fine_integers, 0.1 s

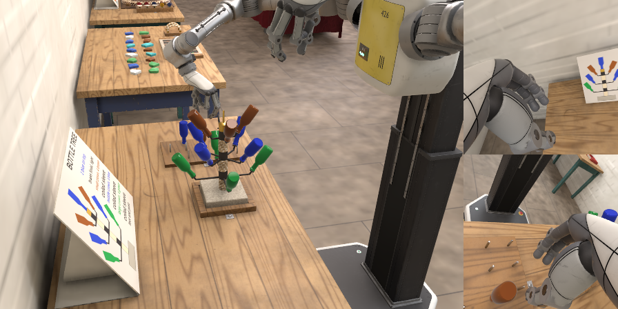R 576 -297 934, 4 0 -100, -73 68 -3, 44, tips 14 21 134, 26 80 136, 6 81 136, -11 43 71. L 529 383 1345, 7 -16 -99, -91 -42 0, 39, tips 14 -23 134, 26 -78 136, 7 -78 136, -11 -43 71. Base. Camera 825 1168 1577, -20 -85 -48, -97 22 1
57595,-29651,93449,-12474,28462,-209,4360,1362,2060,13436,2590,8024,13561,645,8056,13578,-1069,4341,7128,52866,38268,134537,25651,-16330,2225,3911,1401,-2294,13429,2602,-7840,13593,693,-7811,13552,-1104,-4350,7101,0,0,0

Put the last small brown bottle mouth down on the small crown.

58303,-31778,91335,-12083,28958,-68,4358,1360,2057,13437,2587,8030,13558,642,8062,13574,-1072,4393,7127,52895,38208,134539,25653,-16332,2215,3909,1353,-2311,13425,2606,-7843,13591,691,-7815,13549,-1109,-4427,7058,6,-2,3
